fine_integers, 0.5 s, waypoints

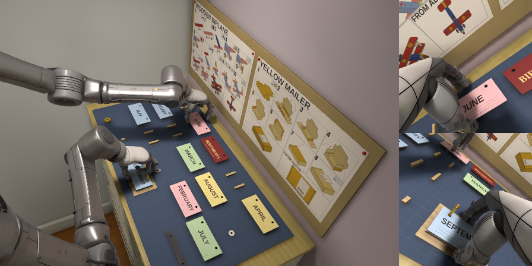R 475 37 28, -2 0 -100, 99 -15 -1, 54, tips 13 15 134, 25 85 136, 7 85 135, -11 44 70. L 795 141 46, 0 0 -100, -99 16 0, 66, tips 12 -9 134, 26 -92 135, 7 -92 135, -11 -43 72. Base. Camera 223 -576 868, 45 55 -70, 81 -58 7
47462,3724,2828,-23774,-20410,202,5449,1267,1471,13429,2545,8543,13561,680,8538,13549,-1066,4396,7005,79505,14121,4578,-20388,23897,49,6639,1180,-942,13435,2577,-9173,13538,675,-9230,13538,-1089,-4338,7156,0,0,0

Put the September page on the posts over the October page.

47445,3735,2786,-23759,-20397,226,5685,1266,1366,13430,2545,8643,13561,680,8638,13549,-1064,4395,6971,79528,14116,4574,-20387,23900,49,6650,1159,-922,13433,2574,-9136,13539,672,-9250,13541,-1089,-4334,7092,10,6,4
